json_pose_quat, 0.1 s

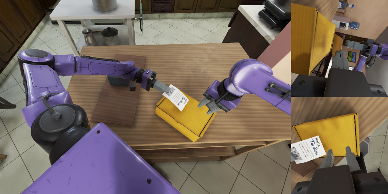R 456 27 992, 0 17 -99, -2 -98 -17, 32. L 446 203 965, 18 -97 -14, 3 -14 99, 0. Base. Head 40 56. Camera 105 46 1452, 43 36 -83, 64 -77 0
{"right": {"position": [0.456, 0.027, 0.992], "rotation": [0.086, -0.996, 0.008, 0.000], "gripper": 0.032}, "left": {"position": [0.446, 0.203, 0.965], "rotation": [0.653, 0.751, 0.072, 0.060], "gripper": 0.000}, "base": [0.000, 0.000, 0.000], "head": [0.693, 0.981]}

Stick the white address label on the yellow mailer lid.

{"left": {"position": [0.454, 0.152, 0.965], "rotation": [0.655, 0.753, 0.046, 0.037]}}
